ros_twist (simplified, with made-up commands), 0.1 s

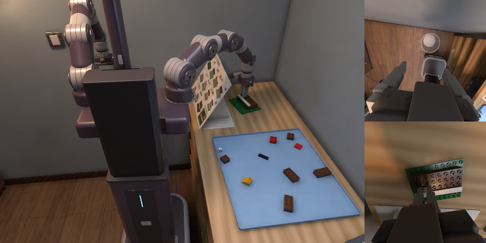R 435 -562 55, 0 1 -100, -95 -31 0, 12. L 477 225 197, 0 0 -100, 0 -100 0, 94. Base. Camera -866 -194 886, 79 0 -62, -3 -100 -4

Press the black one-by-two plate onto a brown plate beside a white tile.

right_twist: {linear: {x: -0.002, y: 0.003, z: -0.004}, angular: {x: 0.00, y: 0.00, z: 0.00}}
right_gripper: {position: 0.012}
left_twist: {linear: {x: -0.005, y: 0.007, z: 0.001}, angular: {x: 0.00, y: 0.00, z: 0.00}}
left_gripper: {position: 0.094}
cmd_vel: {linear: {x: 0.000, y: 0.000}, angular: {z: 0.00}}
